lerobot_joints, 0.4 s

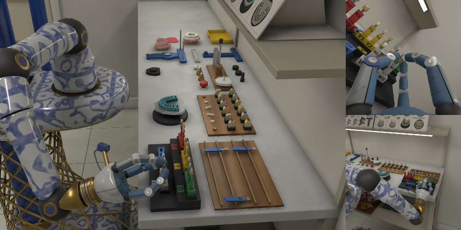R joints 107 78 28 81 75 88 -87, 314 -495 84, 94 4 34, -10 -91 39, 13, tips 0 -16 146, 10 6 145, -13 8 146. Torso joints 455. Base. Camera 285 -1126 596, 8 85 -52, 100 -8 0
{"j1.pos": 107.2, "j2.pos": 78.3, "j3.pos": 28.4, "j4.pos": 81.0, "j5.pos": 75.5, "j6.pos": 88.1, "j7.pos": -86.7, "grip.pos": 9, "thumb_x.pos": 0.0, "thumb_y.pos": -16.2, "thumb_z.pos": 146.5, "index_x.pos": 10.2, "index_y.pos": 5.9, "index_z.pos": 144.8, "middle_x.pos": -12.9, "middle_y.pos": 8.0, "middle_z.pos": 146.5, "t1.pos": 454.5, "forward.pos": 0.0, "left.pos": 0.0, "turn_left.pos": 0.0}

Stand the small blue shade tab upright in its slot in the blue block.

{"j1.pos": 107.4, "j2.pos": 78.2, "j3.pos": 28.3, "j4.pos": 81.1, "j5.pos": 75.4, "j6.pos": 88.2, "j7.pos": -86.7, "grip.pos": 12, "thumb_x.pos": 0.0, "thumb_y.pos": -16.4, "thumb_z.pos": 146.4, "index_x.pos": 13.6, "index_y.pos": 8.1, "index_z.pos": 145.9, "middle_x.pos": -14.4, "middle_y.pos": 8.8, "middle_z.pos": 146.4, "t1.pos": 454.5, "forward.pos": 0.0, "left.pos": 0.0, "turn_left.pos": 0.0}
